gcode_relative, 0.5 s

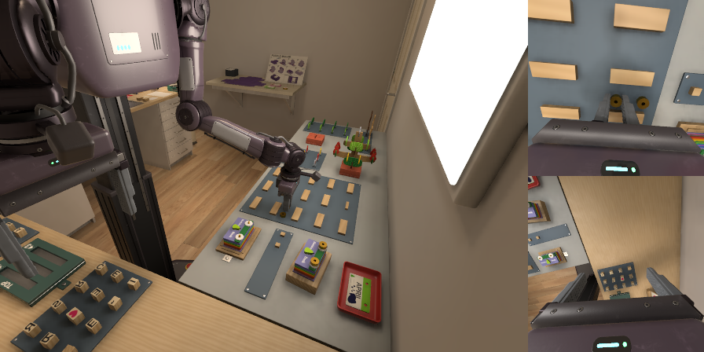R 399 -322 364, 0 0 -100, 0 -100 0, 110. L 418 273 15, 0 0 -100, 15 -99 0, 20. Base. Camera 702 -410 595, -42 74 -53, 86 51 3

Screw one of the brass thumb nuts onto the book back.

T2 G91 G1 X-0.5 Y0.2 Z16.7 A0.0 B0.0 C0.0 S12.7
